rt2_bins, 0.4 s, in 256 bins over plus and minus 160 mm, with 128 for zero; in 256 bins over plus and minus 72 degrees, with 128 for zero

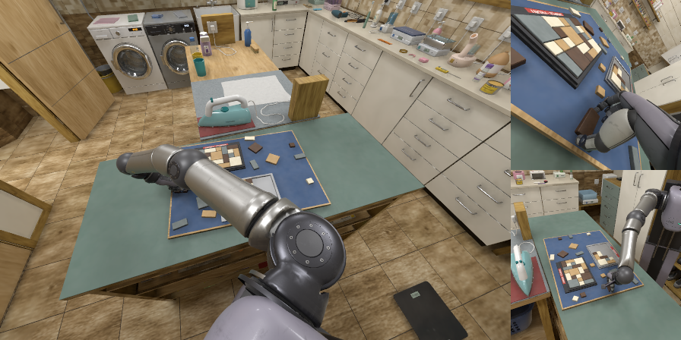R 546 -219 24, 0 0 -100, -80 -60 0, 30, tips 12 10 104, 13 69 105, 6 37 59, -8 34 53. Base. Head -57 52. Camera 93 -64 633, 34 -51 -79, -84 -55 0

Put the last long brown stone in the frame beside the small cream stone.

0 92 120 149 128 128 131 205 128 129 128 128 127 128 128 128 127 128 128 127 128 128 128 128 128
